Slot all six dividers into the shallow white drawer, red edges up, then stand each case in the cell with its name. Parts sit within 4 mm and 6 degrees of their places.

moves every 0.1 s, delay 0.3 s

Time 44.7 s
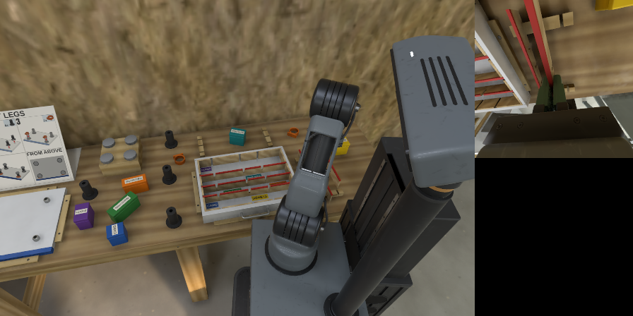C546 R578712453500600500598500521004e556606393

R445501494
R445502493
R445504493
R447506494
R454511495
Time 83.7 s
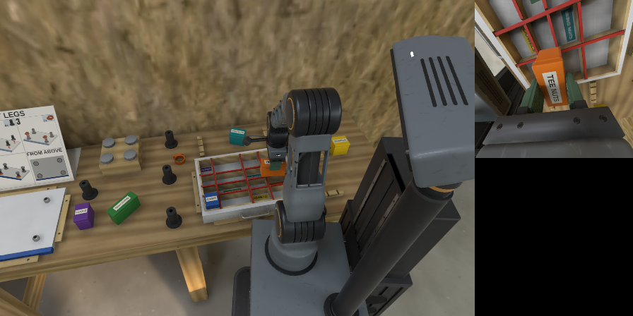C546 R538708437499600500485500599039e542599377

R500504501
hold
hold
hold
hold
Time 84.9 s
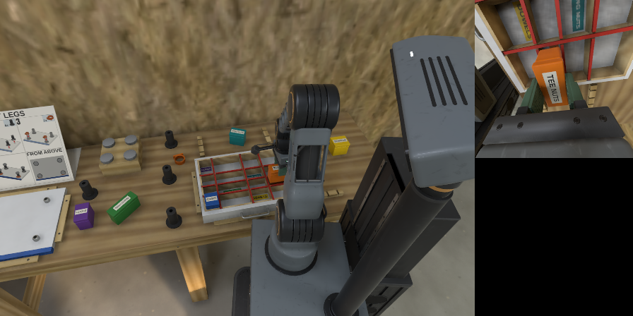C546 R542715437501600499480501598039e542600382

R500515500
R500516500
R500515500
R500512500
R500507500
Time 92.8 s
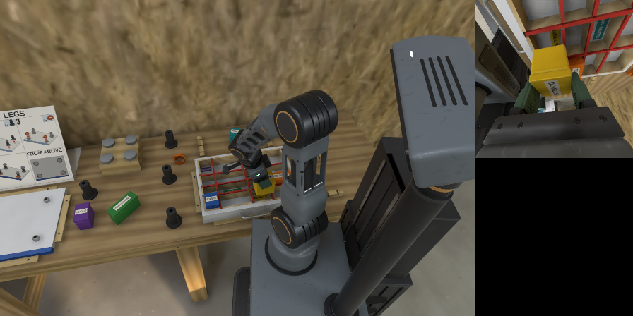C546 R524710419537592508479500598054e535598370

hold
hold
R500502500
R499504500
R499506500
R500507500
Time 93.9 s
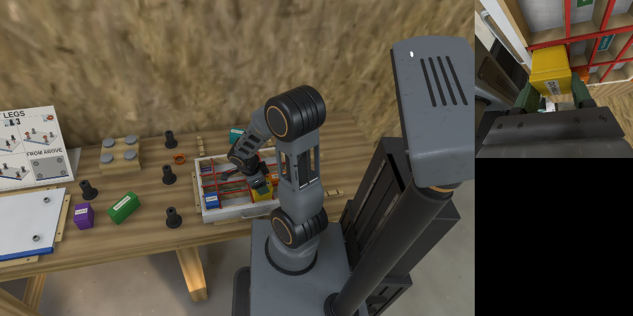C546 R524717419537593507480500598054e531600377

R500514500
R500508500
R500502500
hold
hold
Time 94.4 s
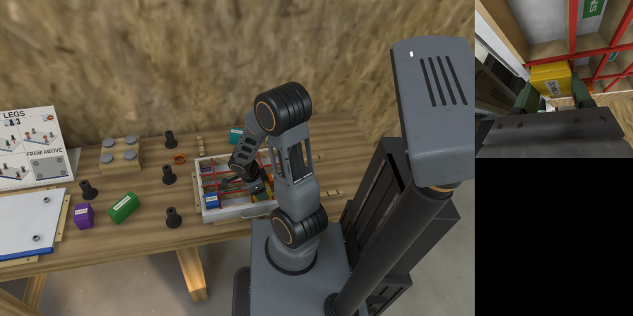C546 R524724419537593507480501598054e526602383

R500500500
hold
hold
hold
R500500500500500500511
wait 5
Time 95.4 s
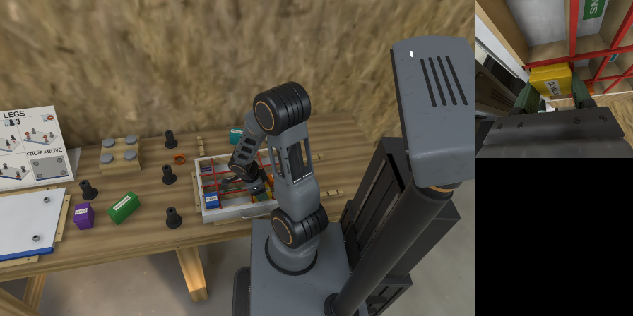C546 R524724419537593507480500598061e527602383

R500496500
R500488500
R494480499502504500490
R479474498504511502500
R463476497506518505500
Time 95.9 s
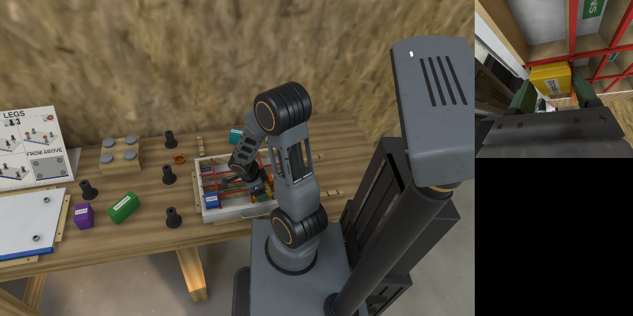C546 R524722419537593507479500598065e528601381

R452484495507522506500
R446492495507524506500
R444497495507526507500
R444499495508529507500
R444500495508530507500
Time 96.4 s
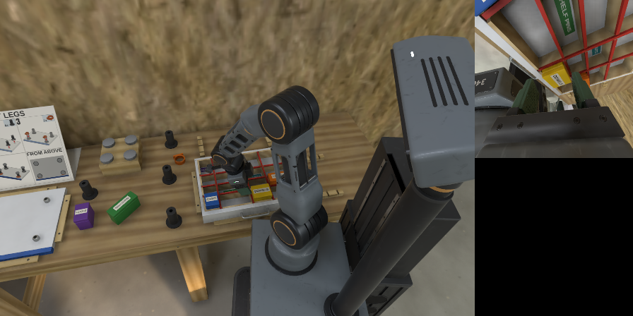C546 R504712417533594507512489599055e527600375

R443501495507531508500
R444501495507533508500
R444501494506534508500
R443501494506534508500
R443500495505534507500
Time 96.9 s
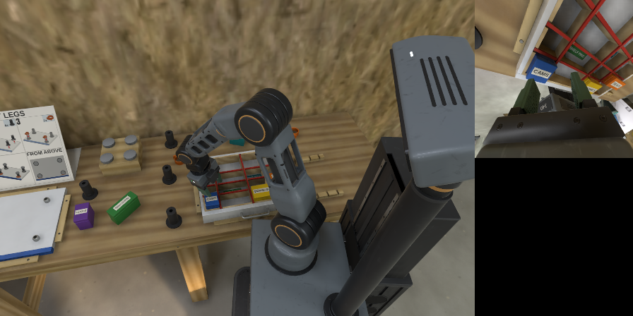C546 R474712414524597505564481574055e514604378

R444500495504533507500
R444501495504533507500
R444501495503533507500
R444501495503532507500
R444501495502531506500
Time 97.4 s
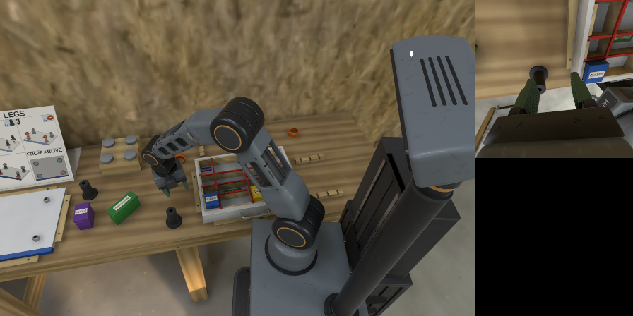C546 R445712410514599502597486520055e500612379

R444502495501530506500
R444505495501528506500
R447508496500525505500
R455513496500520504500
R468516498500515503500
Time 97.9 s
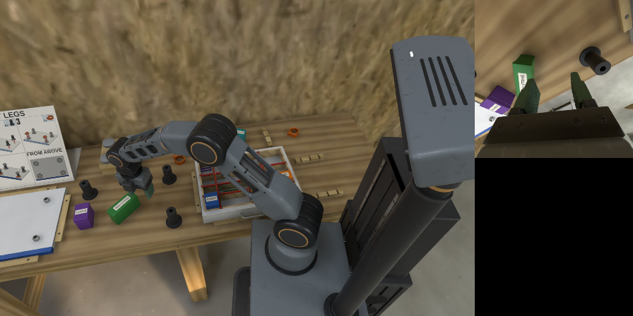C546 R415713407504600501594496465055e485626380

R482516498500509502500
R492512500500505502500
hold
R500502501
R500501500
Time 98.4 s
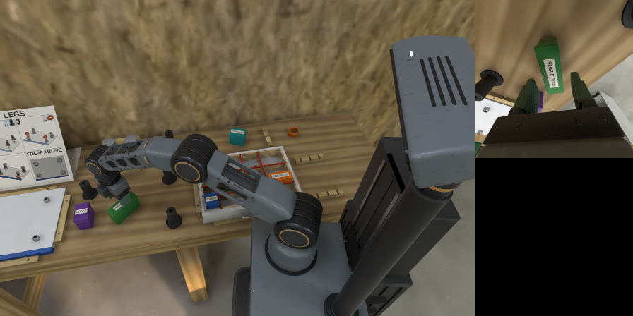C546 R400719406500600500583500444055e476640381

hold
hold
R500506501
R500511502500501499500
R500515502
R500516501
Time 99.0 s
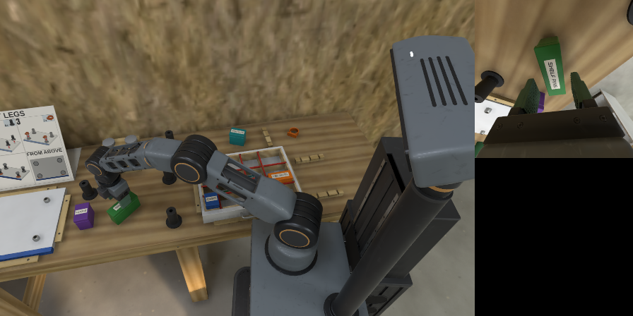C546 R400721406500600500582500443055e476640381

R500514500
R500509500500500500475
R500505500
R500503500
hold
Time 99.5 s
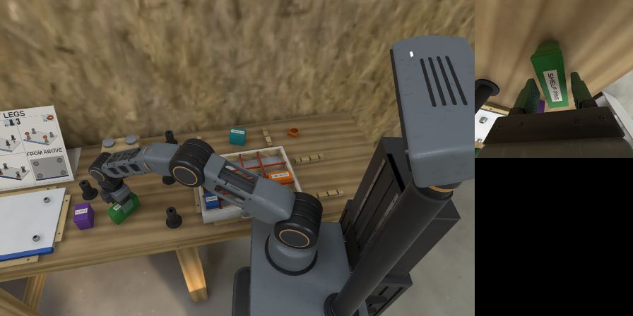C546 R400728406501600500582499442055e474644382

hold
hold
hold
hold
hold
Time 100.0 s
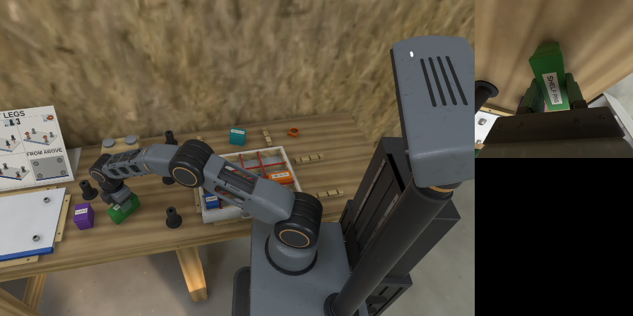C546 R400729406501600500582499442039e474645382

R500491500
R500481500
R500467500
R503457500500499500500
R512456502500493500500
R524463505500485500500
R538477508500477500500
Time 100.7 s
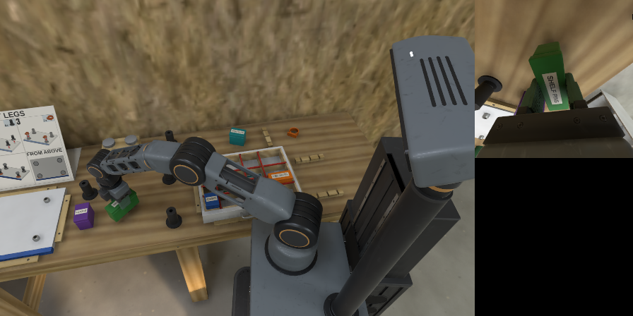C546 R400719406500600500582500443039e477639381

R548488510500471500500
R552495511500467500500
R551497511500465499500
R551499510500463499500
R550500510500462499500
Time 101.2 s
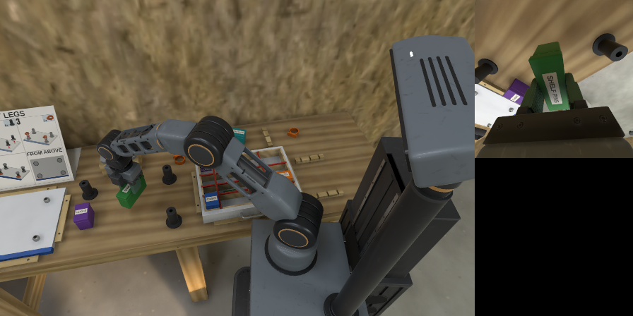C546 R418705410500600500597500477039e492619381

R548500510500462500500
R547499510500463500500
R547499510500463499500
R547500510500463499500
R547500511500462499500
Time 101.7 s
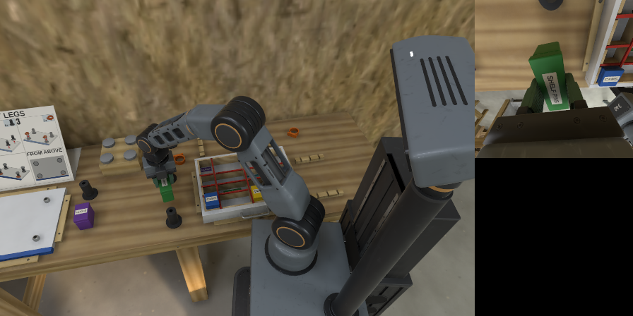C546 R444705416499600500589501545039e508608380

R548499511501462500500
R550500511501463500500
R552501511500464499500
R551502511500466499500
R549505510500469499500
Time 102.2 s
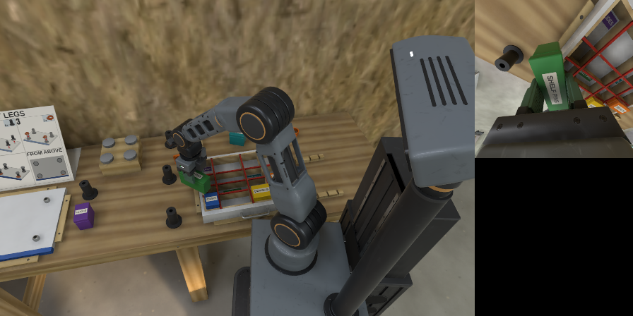C546 R470705422500600500539500592039e522602378

R541510509500475499500
R530515507500482500500
R515515504501490500500
R505513501
R500508501
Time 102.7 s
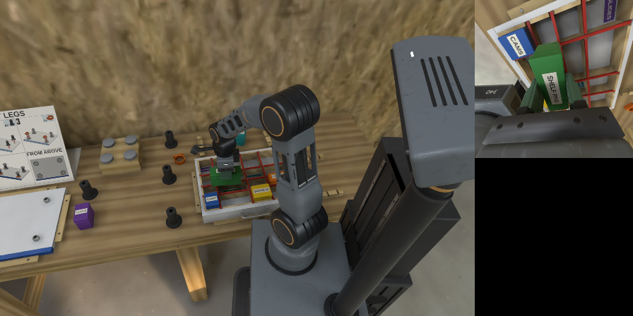C546 R495709427500600499485500599039e530600377

R499503501
hold
hold
hold
hold
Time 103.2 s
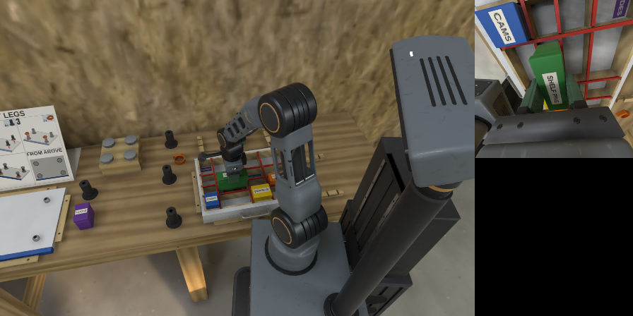C546 R497714428500600500479500598039e529601380

hold
R501502499
R502504498499500499500
R501505499
R500507500
R500510500
R500512500
R500514500
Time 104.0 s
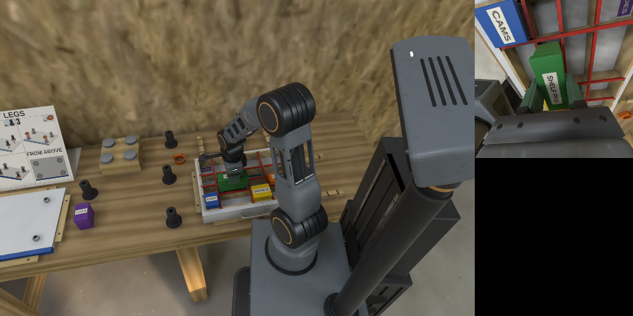C546 R498716427501600499480501598039e528601382

R500516500
R500515500
R500513500
R500507500
hold
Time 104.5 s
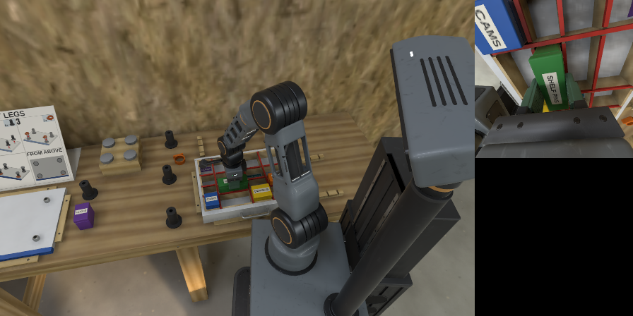C546 R498724427501600499479501598039e524604387

hold
R500501500500501500510
hold
R500501499500500500500
hold
R500500500
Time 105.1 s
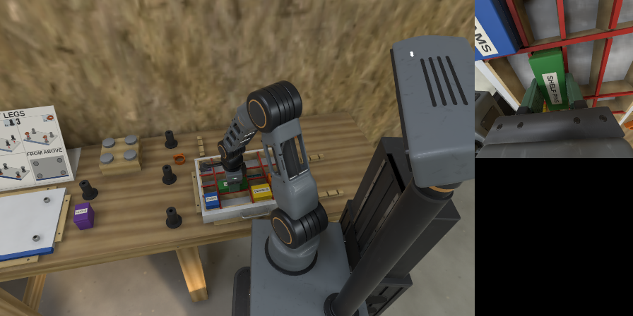C546 R498726427501600500480500598039e523605388

hold
R500495500
R500486500
R501477508500502500514
R502473523500504500500
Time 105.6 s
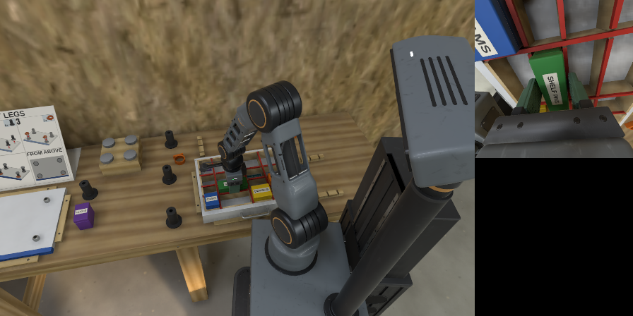C546 R498726427501600500480500598049e523605388

R502476537500506500500
R503485547500508500500
R503493552500509500500
R503497553500510500500
R503498553500510500500
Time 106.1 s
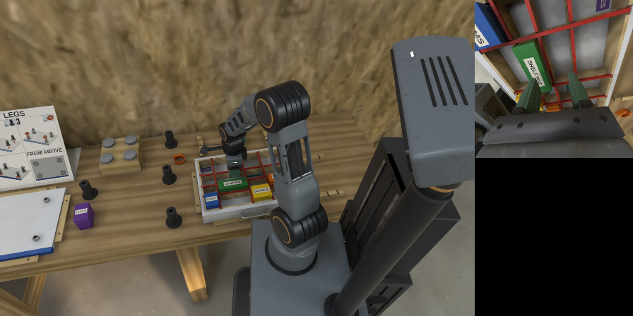C546 R498714442500600500489500599055e527604388

R503499552500510500500
R503500553501510500500
R503501553501510500500
R503502553501510500500
R503504552501509500500
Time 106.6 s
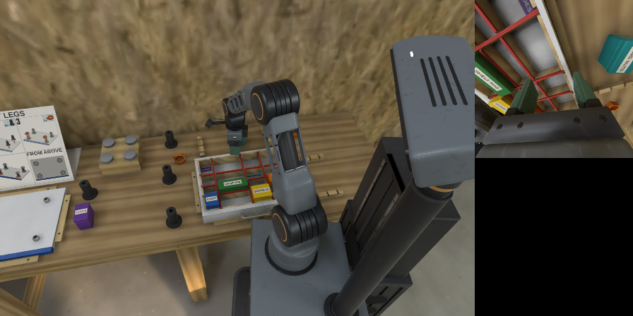C546 R500713470500600499507501600063e525614405

R503506547501508500500
R502510540501506500500
R501512528500504500500
R500513515500503500500
R500509506
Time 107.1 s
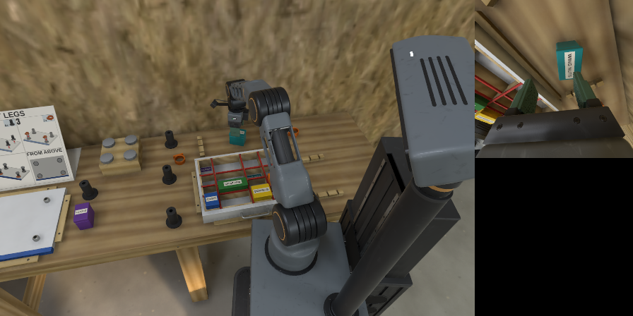C546 R501716496500600500522500597063e524632422

R500504501
hold
hold
hold
R500506500
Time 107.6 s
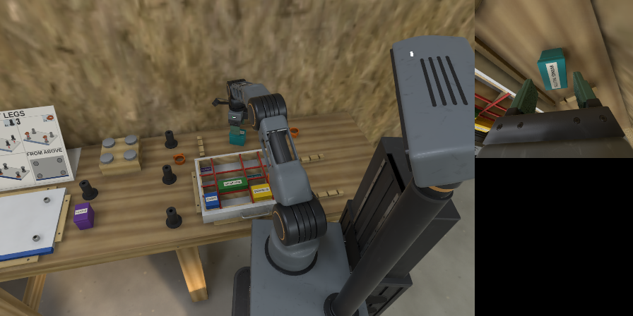C546 R501720500500600499525500597063e523637425

R500511501500501500500
R500516501
R500516501
R500513500
R500509500501500500475
R500505500
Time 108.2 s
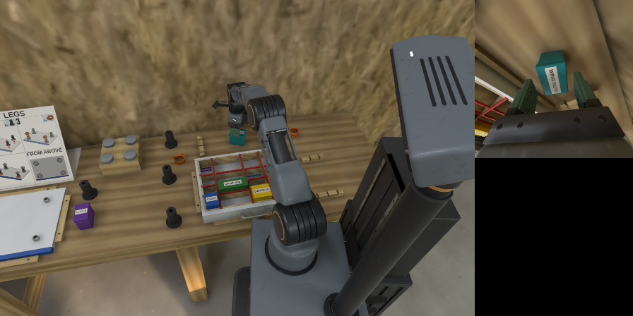C546 R501725500500600499526500597063e523640427

hold
R500501500
hold
hold
hold
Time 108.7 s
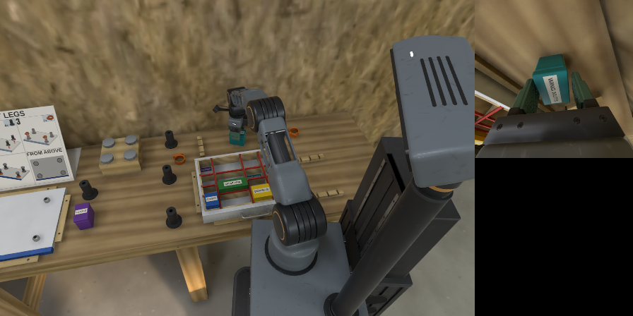C546 R501729501500600500526500597049e523641427

hold
R500492500
R500481500
R500466500
R501458497
R503458488500497500500
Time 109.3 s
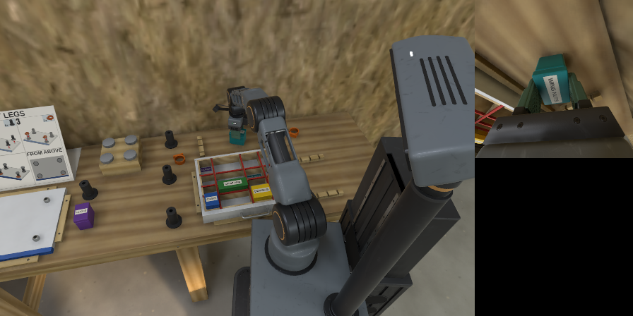C546 R501725501500600500526500597046e523639426

R507464476499494500500
R511476463499492500500
R514488453500490500500
R515496449500487500500
R515498448499486500500
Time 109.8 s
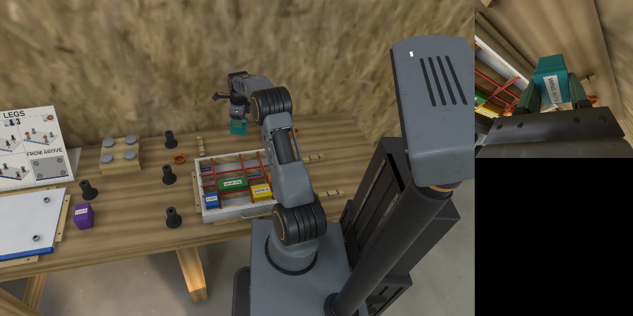C546 R504706491500600500519500598046e526623416

R515500449499487499500
R516501449500487499500
R516503449500487500500
R515505451499488500500
R512510460499491500500
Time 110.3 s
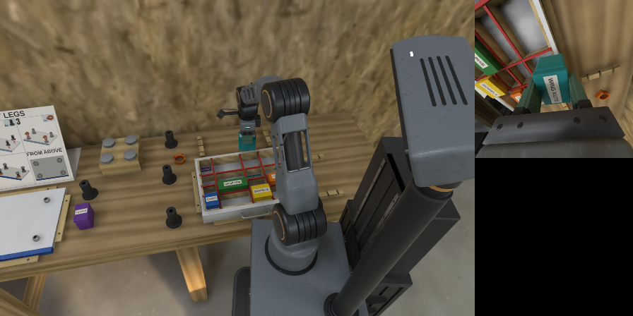C546 R513705464501600501494499600046e532607396

R508515470499493500500
R504516484
R501513495
R500508500
R500504500
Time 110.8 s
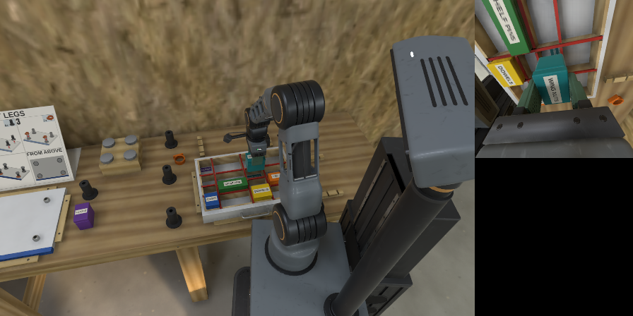C546 R518711445500600500479500598046e535602386

hold
hold
R500499501
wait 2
R500501499501500500500
R499503499
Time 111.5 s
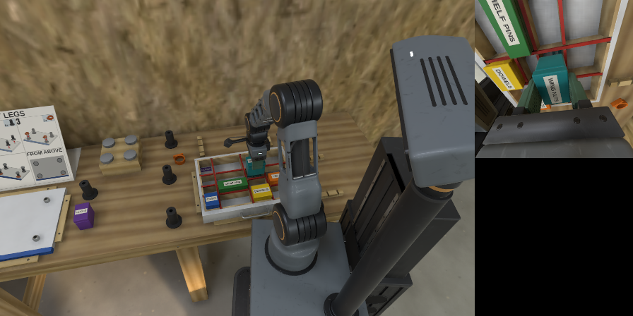C546 R518714445500600500479500598046e534603388

R499505499501500500500
R500507500
R500510500
R500513500
R500515500
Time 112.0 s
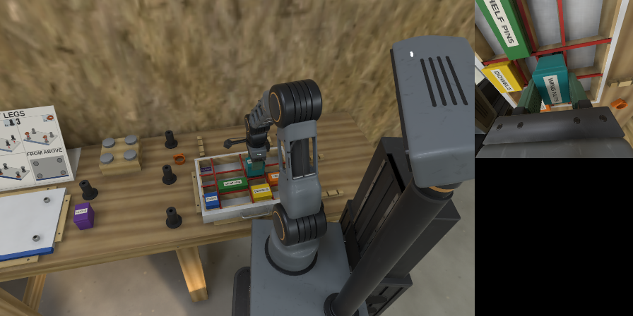C546 R518716445500600501479499598046e534603389

R500516500
R500516500
R500513500
R500507500
hold
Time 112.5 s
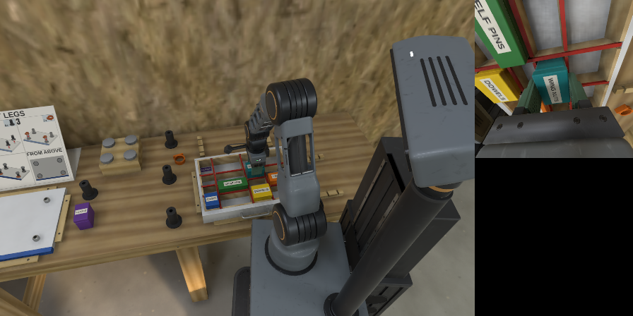C546 R518724445500600501479499598046e532606395

hold
R500499500
hold
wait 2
R500500500500500500510
hold
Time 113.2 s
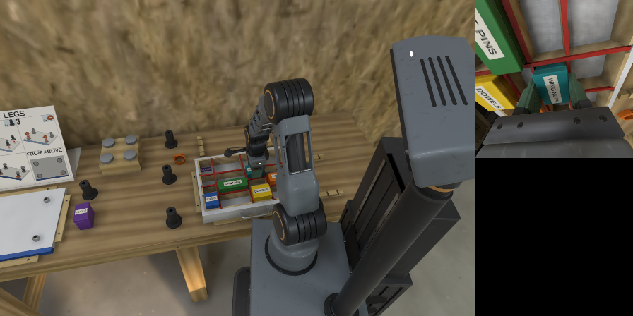C546 R518726445500600501479499598046e532607396

hold
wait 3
R500496500
R500487500
R500478500
R500469499
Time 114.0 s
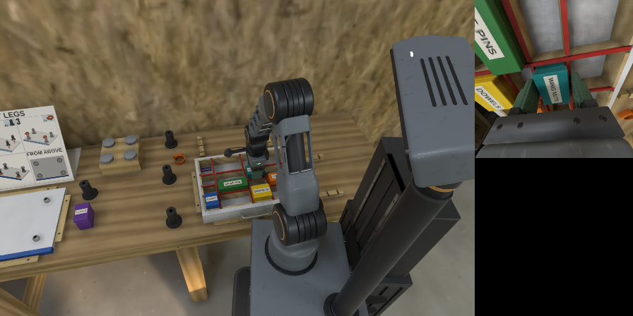C546 R518726445500600501479499598056e532607396

R500468499
R500475500
R500486500
R500494500
hold
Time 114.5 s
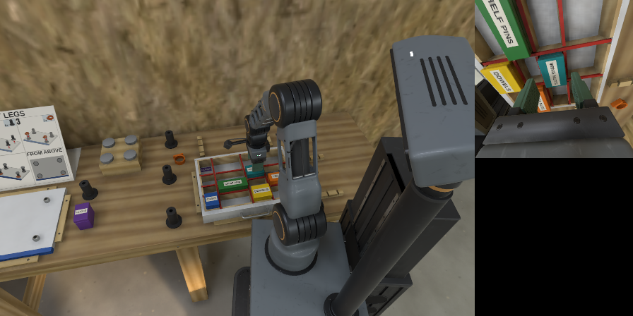C546 R518712445500600501479499598056e535602386

hold
hold
B502500508
B507500524
B512500543
B515501557
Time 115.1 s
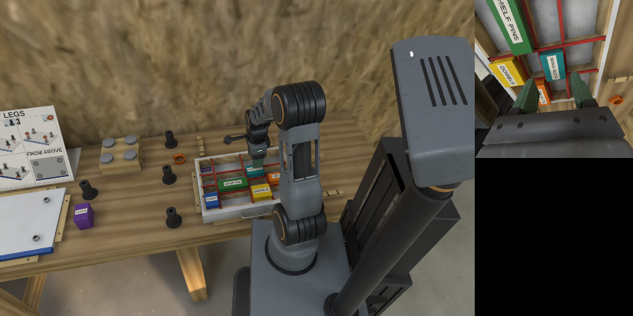C546 R518710445500600501479499598056e535601385

B516501564
B516501561
R499500500 B513501550
B509501534
R501499500
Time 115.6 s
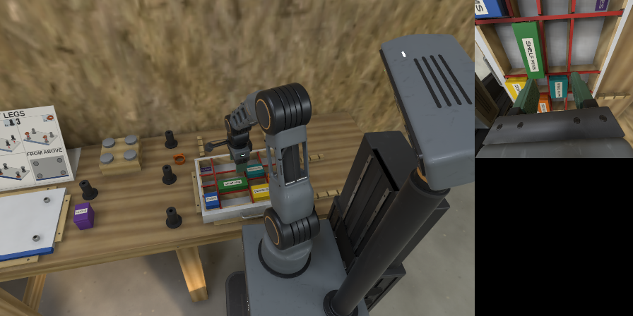C546 R497710436500600501463499593056e523601380

R502499501
hold
R500500500
hold
hold
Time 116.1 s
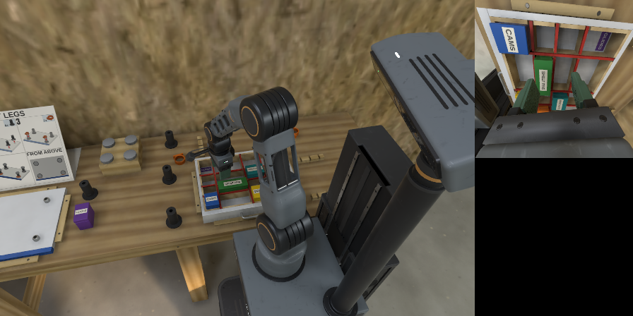C546 R488710431500600501455499589056e519601377

hold
hold
R490500497500500501530
R478500494500501501500
R464501490499501502500
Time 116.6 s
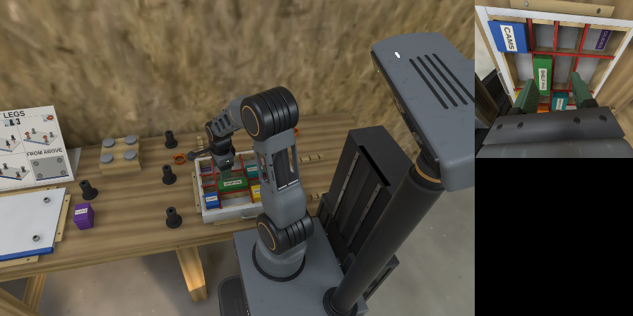C546 R488710431500600501456499590056e519601377

R454501488499502504500
R449501486499502504500
R447501485498502505500
R445500485498502506500
R445500485498503506500
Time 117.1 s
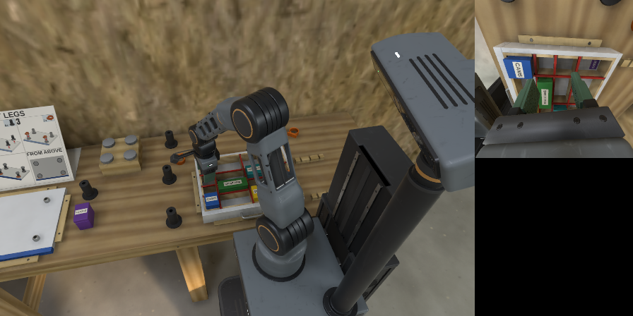C546 R468710426496600500458498591056e512603378

R445501485498503506500
R446501485498503506500
R446500485498503506500
R445500485497503506500
R445500486497503506500
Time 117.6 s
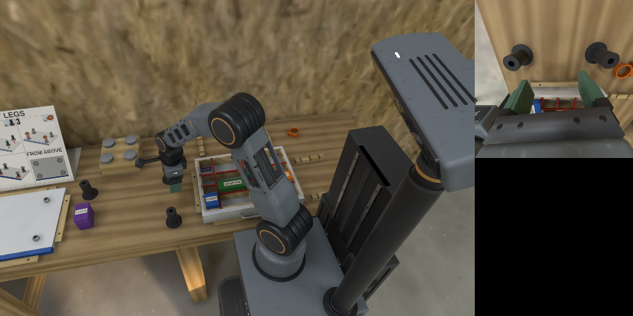C546 R439711418486599497463497593086e500608379

R446500486498502506500
R446500485498502506500
R446500485498503506500
R445501485497503506500
R446501485497502506500
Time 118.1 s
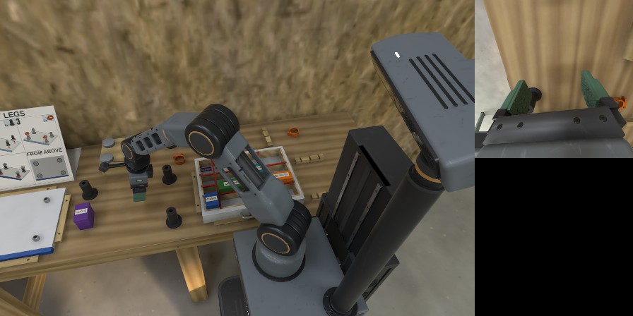C546 R410711409476597494468498595086e486617379

R446503486498502505500
R447504486498502505500
R454508488499502504500
R464511491499502504500
R477512495
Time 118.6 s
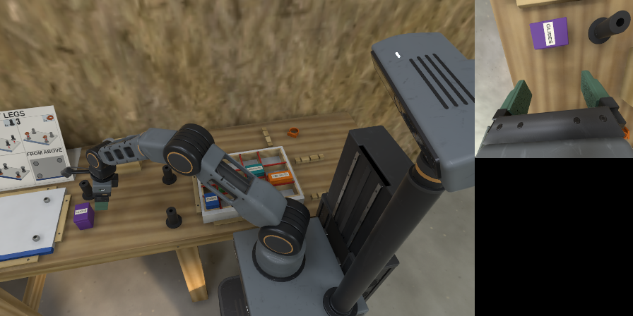C546 R382713401468594491472500596086e471632378

R489511498
R496507499
hold
hold
hold
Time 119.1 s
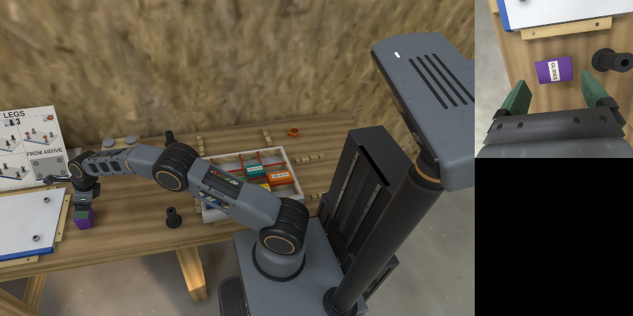C546 R371718398465593490474500596086e465644377

R498506501499501501500
R495512500
R493517499
R492517499
R494515499
R496510499500500500475
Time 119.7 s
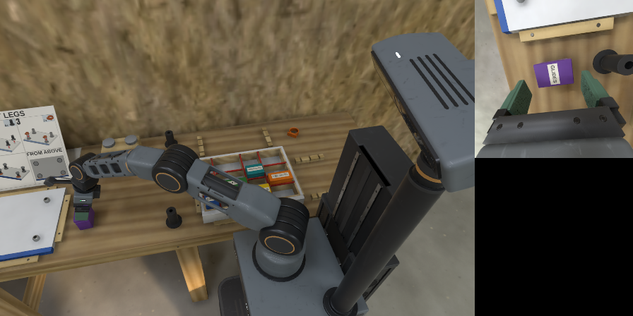C546 R369722398464593490474501597086e463648377

R498505499
R499503500
hold
hold
hold
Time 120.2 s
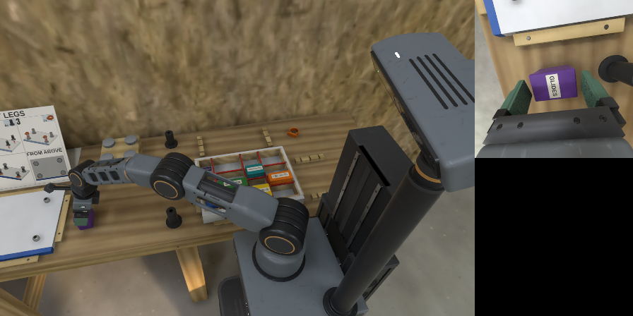C546 R367727397464593490474500597086e461653378

hold
hold
hold
R500491500
R500480500
R500466500
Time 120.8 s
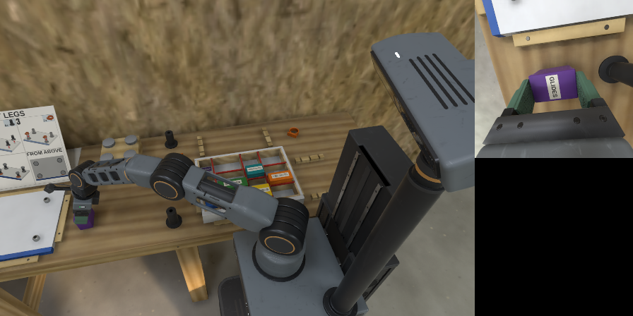C546 R367728397464593490474500597070e461653378

R503458501
R512458506
R524465512
R535478518
R543489522500501500500
